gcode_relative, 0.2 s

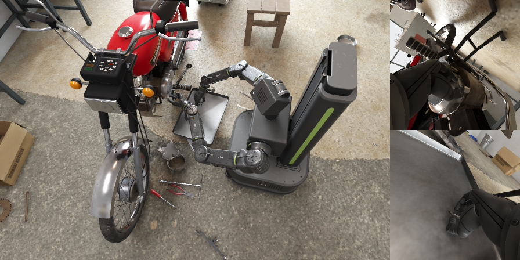R 510 -343 4, -12 9 -99, 63 78 -1, 9, tips 15 24 90, 15 55 91, 5 36 62, -8 33 56, -18 33 50. L 652 -166 279, 100 5 5, -6 98 18, 12, tips 12 -22 105, 13 -57 105, 5 -36 60, -9 -33 55, -18 -33 50. Base. Camera 161 655 1551, 19 -44 -88, -96 -26 -7

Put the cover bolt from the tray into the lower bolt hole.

T1 G91 G1 X0.2 Y-0.1 Z-1.6 A0.0 B0.0 C0.0 S8.4
T2 G91 G1 X0.0 Y0.0 Z0.0 A0.0 B0.0 C0.0 S12.0
T2 M100 (middle) 0.6 0.1 1.3
